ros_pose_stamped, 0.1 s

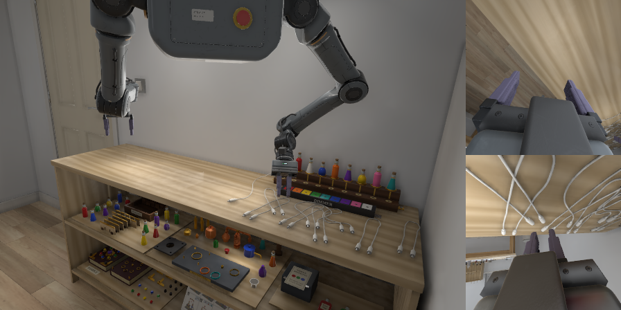R 79 -277 67, -62 22 -76, -34 -94 0, 23. L 544 347 206, 0 0 -100, 0 -100 0, 94. Base. Camera -800 120 479, 94 -22 -28, -21 -98 3
right_pose: {position: {x: 0.0792, y: -0.2768, z: 0.0674}, orientation: {x: -0.923, y: 0.161, z: 0.345, w: 0.059}}
right_gripper: {position: 0.0229}
left_pose: {position: {x: 0.5439, y: 0.3470, z: 0.2059}, orientation: {x: -1.000, y: 0.000, z: 0.000, w: 0.000}}
left_gripper: {position: 0.0940}
base: {forward: 0.0000, left: 0.0000, turn_left: 0.000}

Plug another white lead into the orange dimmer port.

right_pose: {position: {x: 0.0681, y: -0.2696, z: 0.0560}, orientation: {x: -0.894, y: 0.151, z: 0.416, w: 0.072}}
left_pose: {position: {x: 0.5441, y: 0.3473, z: 0.2060}, orientation: {x: -1.000, y: 0.000, z: 0.000, w: 0.000}}
